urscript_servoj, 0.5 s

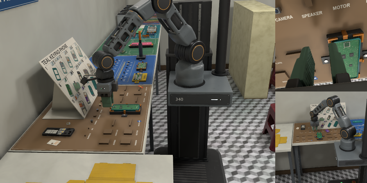R joints 49 30 101 0 49 40, 367 -348 66, 0 0 -100, -100 -2 0, 26. Torso joints 486. Base. Camera 1371 -40 580, -90 -16 -41, -15 99 -6
servoj([0.8475, 0.5260, 1.7701, -0.0021, 0.8466, 0.7010])
rq_move(186)
set_torso([0.486])
set_base([0.000, 0.000, 0.0000])

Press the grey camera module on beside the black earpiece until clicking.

servoj([0.8612, 0.8256, 1.3115, -0.0052, 1.0039, 0.7132])
rq_move(200)
set_base([0.000, 0.000, 0.0002])
